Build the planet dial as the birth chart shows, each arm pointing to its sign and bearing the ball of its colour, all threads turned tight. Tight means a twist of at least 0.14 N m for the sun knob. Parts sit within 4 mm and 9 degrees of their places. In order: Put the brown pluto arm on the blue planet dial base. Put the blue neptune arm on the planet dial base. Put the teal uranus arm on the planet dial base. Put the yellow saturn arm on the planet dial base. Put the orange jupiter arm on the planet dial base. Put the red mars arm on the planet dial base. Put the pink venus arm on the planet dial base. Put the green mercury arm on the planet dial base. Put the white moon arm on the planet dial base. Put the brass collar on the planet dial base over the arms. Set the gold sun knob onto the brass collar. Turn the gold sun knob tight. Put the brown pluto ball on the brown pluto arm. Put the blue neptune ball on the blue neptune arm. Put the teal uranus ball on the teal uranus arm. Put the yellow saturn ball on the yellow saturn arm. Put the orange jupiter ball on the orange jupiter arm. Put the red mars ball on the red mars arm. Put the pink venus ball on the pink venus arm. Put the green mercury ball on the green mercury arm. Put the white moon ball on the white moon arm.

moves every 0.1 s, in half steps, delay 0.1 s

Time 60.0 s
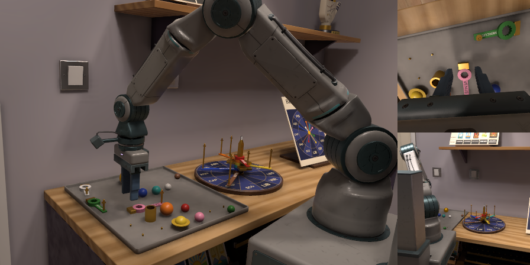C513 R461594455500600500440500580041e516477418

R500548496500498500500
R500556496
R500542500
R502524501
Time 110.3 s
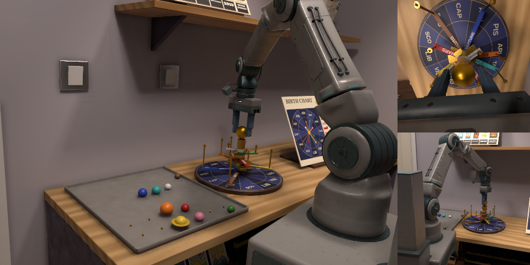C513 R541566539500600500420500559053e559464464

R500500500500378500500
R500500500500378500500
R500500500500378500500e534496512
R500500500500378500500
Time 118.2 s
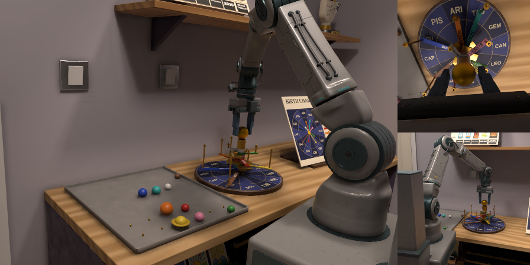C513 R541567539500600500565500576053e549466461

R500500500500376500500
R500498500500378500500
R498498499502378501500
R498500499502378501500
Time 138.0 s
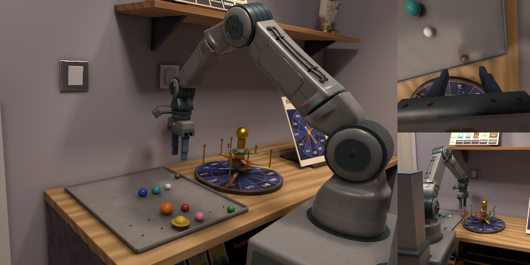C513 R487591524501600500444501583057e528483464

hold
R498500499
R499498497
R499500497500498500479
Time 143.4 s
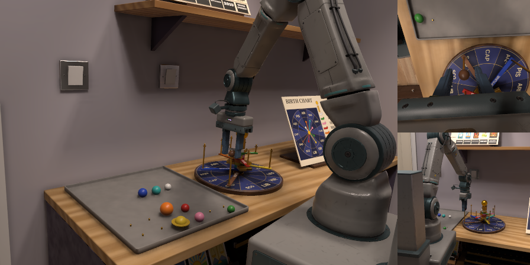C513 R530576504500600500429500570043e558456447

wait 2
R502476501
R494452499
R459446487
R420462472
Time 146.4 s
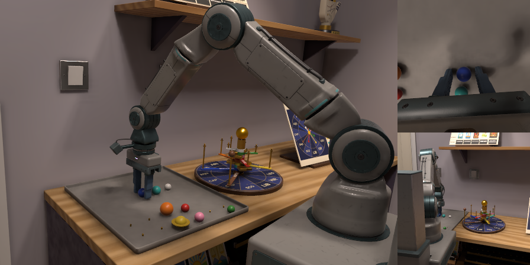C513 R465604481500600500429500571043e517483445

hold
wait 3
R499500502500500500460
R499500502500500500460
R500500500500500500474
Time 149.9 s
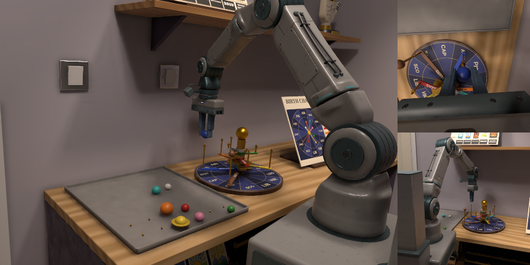C513 R509571532500600500429500571026e545469463

R500526500
R502520501
R500516500
R500510500
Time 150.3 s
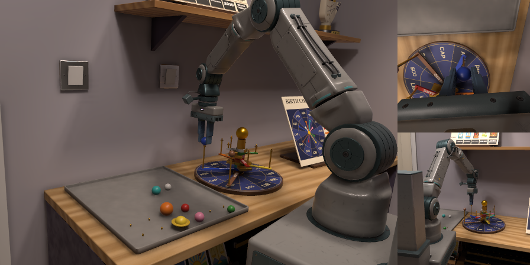C513 R509575532500600500429500571026e544471464

hold
hold
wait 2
R500500500500500500517
hold
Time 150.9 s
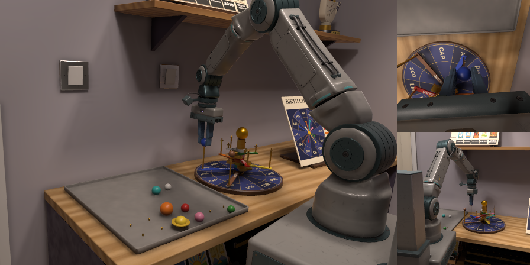C513 R509576532500600500429500571034e544471464

hold
hold
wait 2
R498474499
R495450493
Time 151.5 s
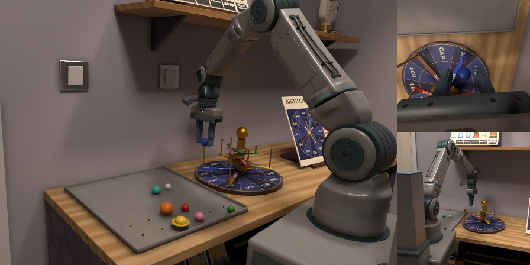C513 R509574532500600500429500571043e545471464

R472446464
R446464432
R427486409
R423504403
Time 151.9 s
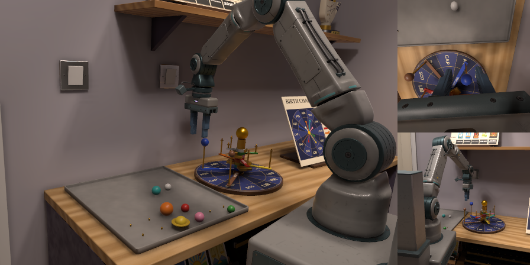C513 R499566520500600500429500571043e544466455

R423520405
R423532405
R427546409
R433562415
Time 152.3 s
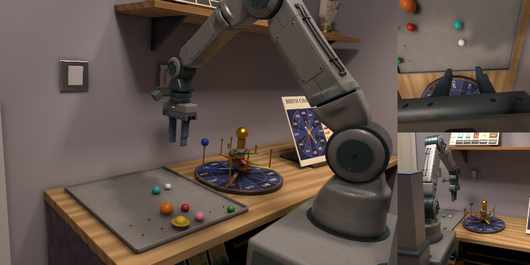C513 R484572500500600501429500571043e537466447

R443580430
R455592445
R473584467
R487566486
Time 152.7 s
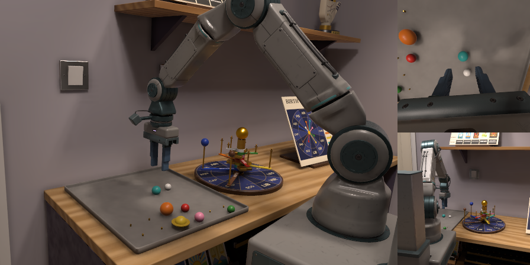C513 R474590488500600500429500571043e527473446

R497536496e487516516
hold
hold
hold
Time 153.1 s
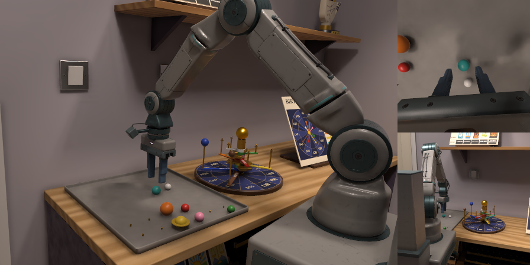C513 R474594488500600500429500571043e525475447

R500524500
R500546500
R500552500
R500540500
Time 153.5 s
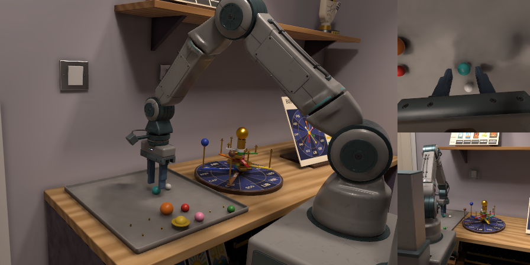C513 R474601487500600500429500571043e522479449

R500522500500500500500
hold
R500500500
hold
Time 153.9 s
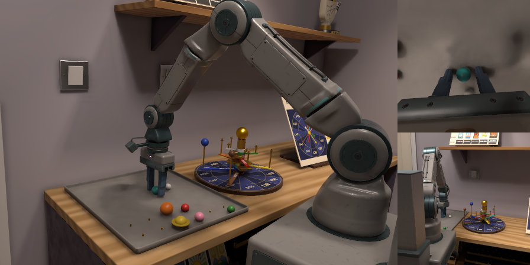C513 R474604487500600500429500571043e521481450

R500500500500500500460
R500500500500500500460
R500500500500500500471
hold
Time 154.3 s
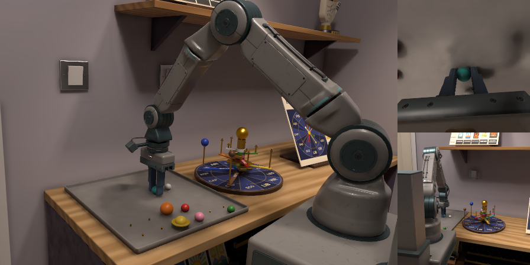C513 R474604487500600500429500571026e521481450

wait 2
R502470501
R502436501
R502396501
R504378505
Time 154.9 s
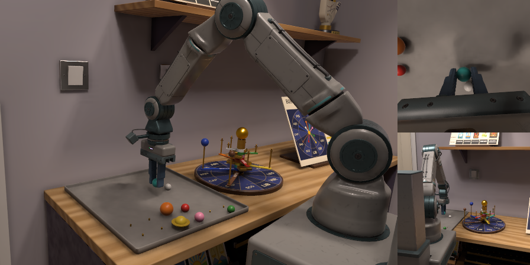C513 R474593488500600500429500571026e526475447

R521382528
R546402557
R566432587
R577454600
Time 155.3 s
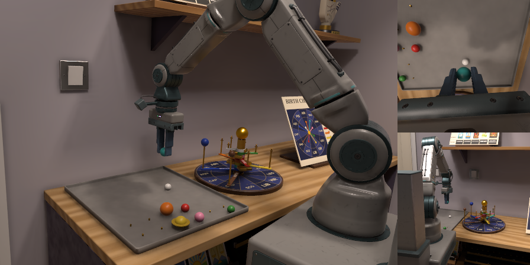C513 R480573495500600500429500571026e534467445

R582468607
R584476608
R584484608
R584488608
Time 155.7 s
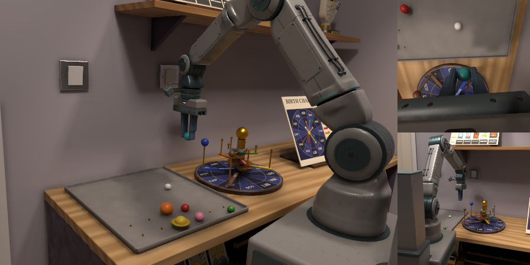C513 R499567520500600500429500571026e543466456

R581490609
R583492610
R583496610
R586500609
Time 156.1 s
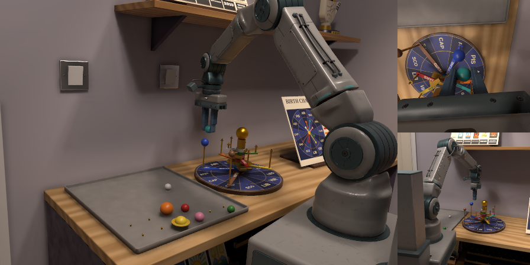C513 R516565543500600500429500571026e548472469

R584504608
R580506604
R564512586
R546516562
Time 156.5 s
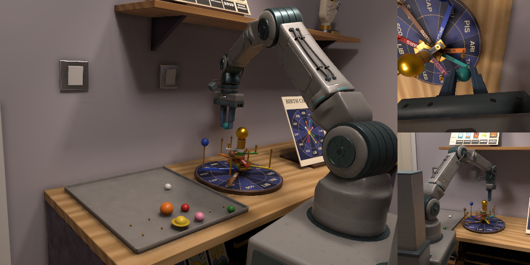C513 R532566564500600500429501571026e553481483

R524510531
R509504509
hold
hold
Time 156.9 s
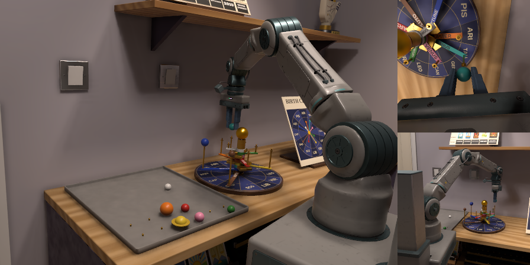C513 R535568568500600500429500571026e555484486

R500514500
R500528500
R500532500
R501524503
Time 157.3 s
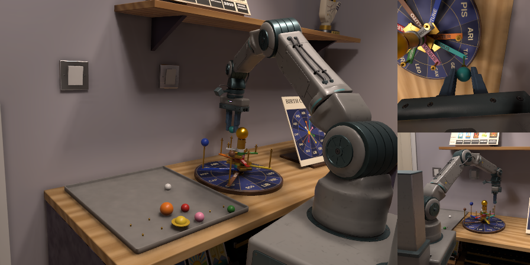C513 R535572568500600500429500571026e554486487

R502518501
R500518500
hold
R500504500
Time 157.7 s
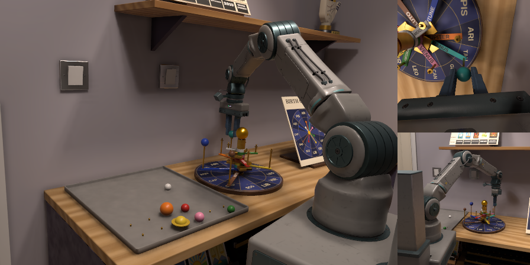C513 R535576568500600500429500571026e554487487

hold
hold
R500500500500500500534
hold
hold
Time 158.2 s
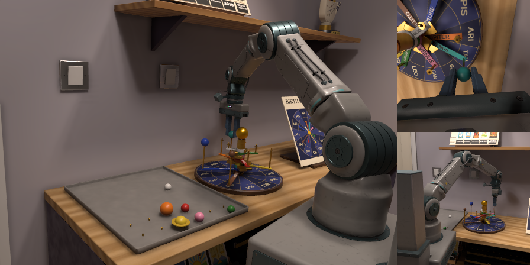C513 R535576568500600500429500571047e554487487

hold
hold
hold
R498470499
R495440493
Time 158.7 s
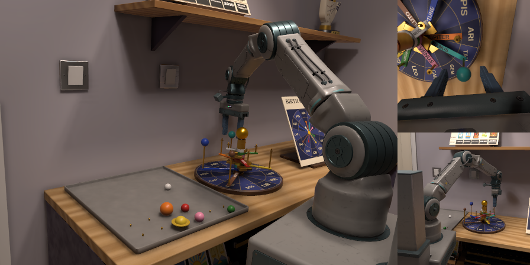C513 R535574568500600500429500571060e554486487

R479426459500496500500
R460436419500490500500
R445454389500482500500e500422418
R444472378500476500500
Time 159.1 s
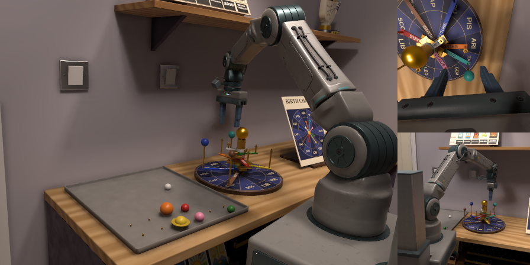C513 R528561554500600500425500566060e554473475

R449488373500470500500
R448494371498466499500
R449498369498466499500
R454502372498466499500
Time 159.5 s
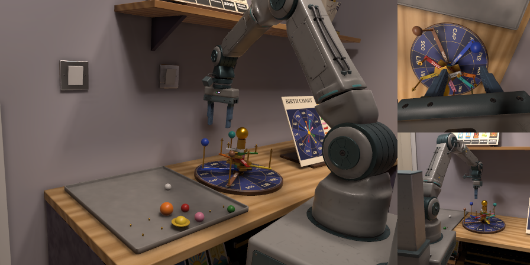C513 R518559528500600500412500547060e555461457

R457508371499466502500
R460512370499466502500
R461516369498464499500
R461518369498464499500
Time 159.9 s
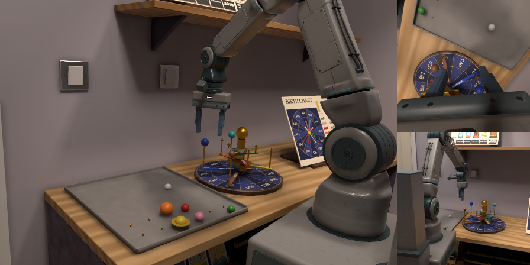C513 R509561501500600500403500523060e558455444

R462524370500466500500
R467528370500466500500
R469534371498466499500
R470542372498466499500
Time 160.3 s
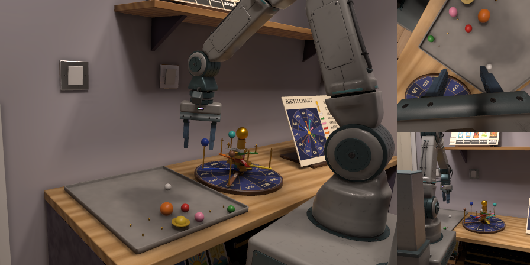C513 R502567473500600500400500499060e559452435

R473552375500468500500
R476560382500470500500
R479576393499476502500
R484588409499484502500
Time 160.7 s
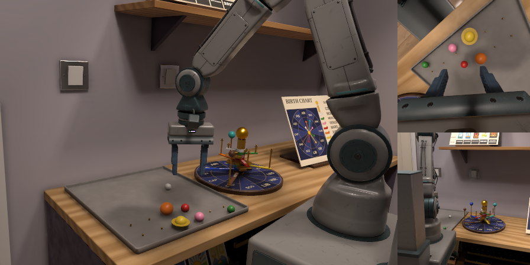C513 R497580449500600501403500478060e552454431

R490586440498492499500
R495570468498496499500
R499542490
hold
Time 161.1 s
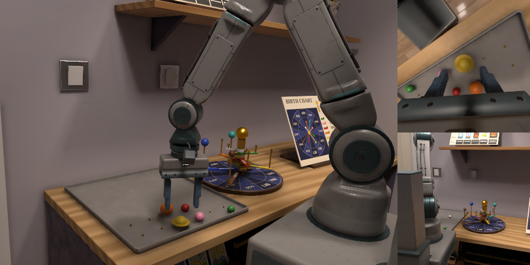C513 R496594440501600500404501473060e541459432

hold
hold
R500522500
R500542500
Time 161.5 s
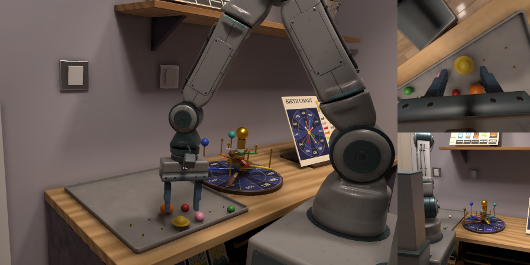C513 R496596440500600500404500474060e539460432

R499548502
R499538502
R500522500
hold
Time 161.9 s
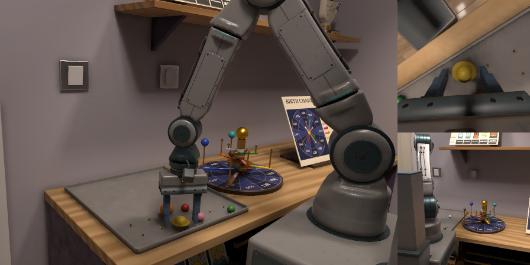C513 R496604440500600500404500474060e533465434

hold
hold
R500500500500500500460
R500500500500500500460
R500500500500500500460
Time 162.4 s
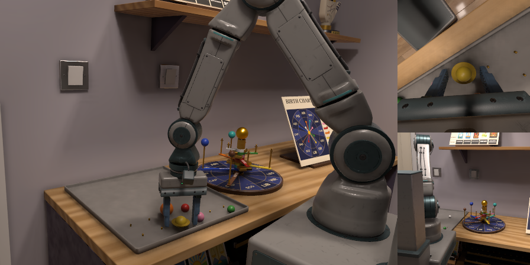C513 R496604440500600500404500474045e533465434

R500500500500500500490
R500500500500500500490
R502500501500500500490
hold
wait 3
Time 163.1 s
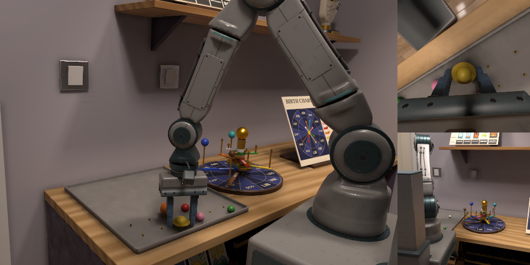C513 R496604440500600500404500474045e533465434

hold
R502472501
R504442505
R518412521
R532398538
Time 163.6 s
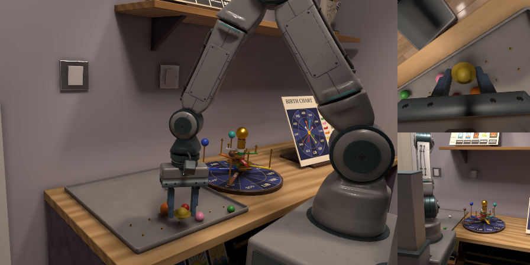C513 R497593442500600500404500474045e542459432

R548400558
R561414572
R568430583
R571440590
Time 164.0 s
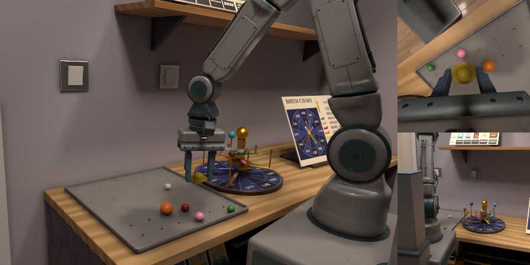C513 R509575456500600500404500474045e562451430

R574450593
R577458597
R578466598500500500500
R578470598
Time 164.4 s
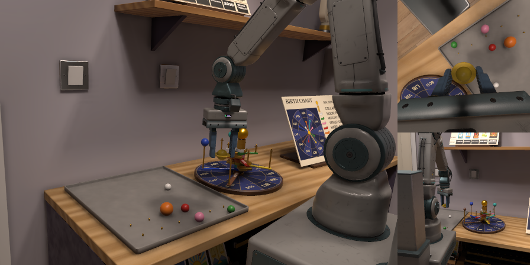C513 R524566476500600499404500474045e572448430

R580476599
R579480601
R581484602
R581486602
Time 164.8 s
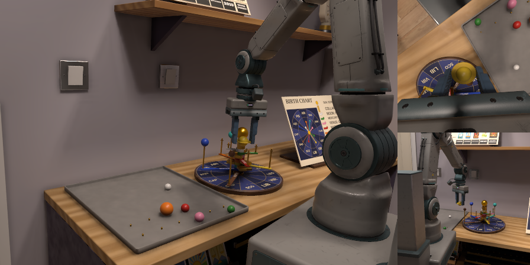C513 R541561497500600499404500473045e574449435

R581490602
R581494602
R581500602
R578504598
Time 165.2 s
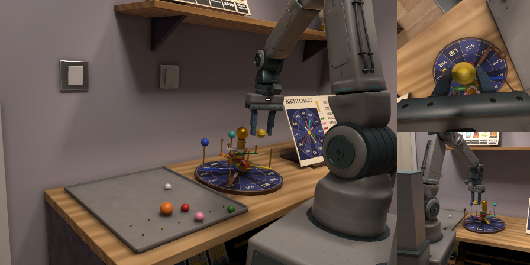C513 R555560515500600499404500474045e574451443

R563510581
R544512556
R521510528
R507504508502500501500
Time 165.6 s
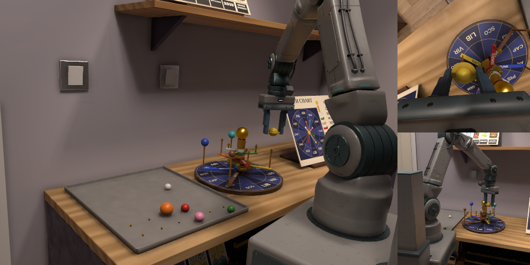C513 R567562531500600499404500474045e574456456

R498500499
hold
hold
hold
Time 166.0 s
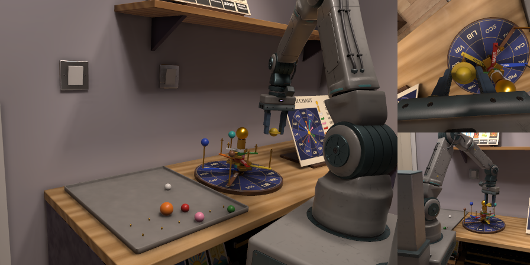C513 R567562531500600500404500474045e574456456

hold
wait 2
R501518498
R502536501
R501546503
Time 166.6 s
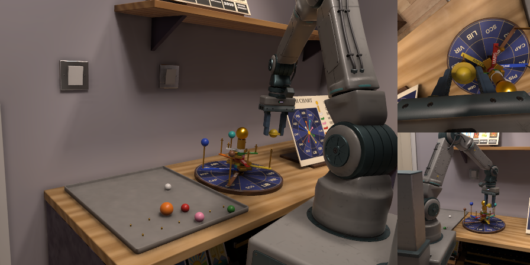C513 R567566531500600500404500474045e573457458

R501544503
R500536500
R500526500
R500518500
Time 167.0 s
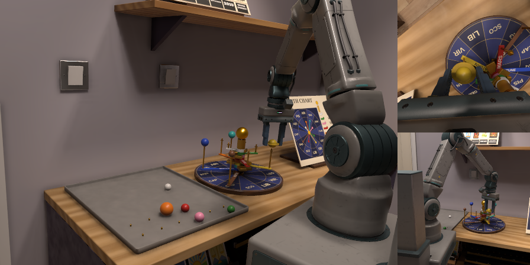C513 R567573531500600500404500474045e572459462

R500516500
R500510500
hold
hold
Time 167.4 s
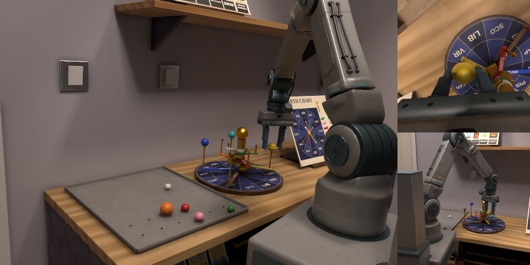C513 R567575531500600500404500474045e572460463

R498500499500500500514
hold
hold
hold
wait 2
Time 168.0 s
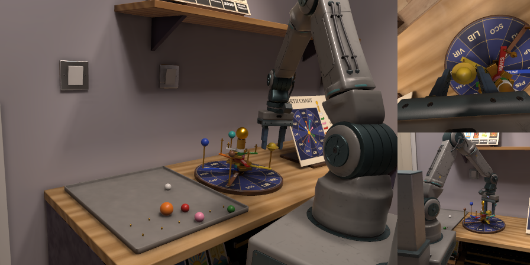C513 R567575531500600500404500474059e572460463

hold
hold
R500470500
R494444494
R461444463
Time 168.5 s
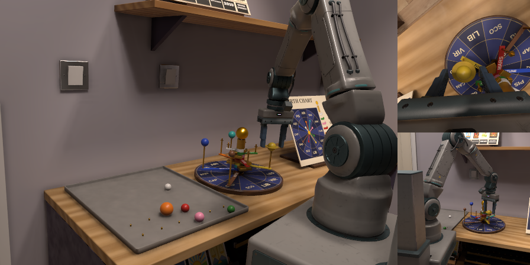C513 R567570531500600500404500474059e572458460

R422468430
R399488410
R398496407
R399502405
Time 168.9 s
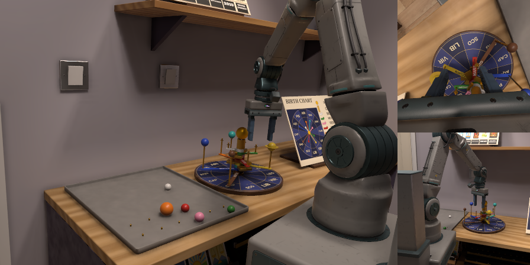C513 R549566514500600500404500474059e570453447

R399506405
R398510407
R399512410
R400514408
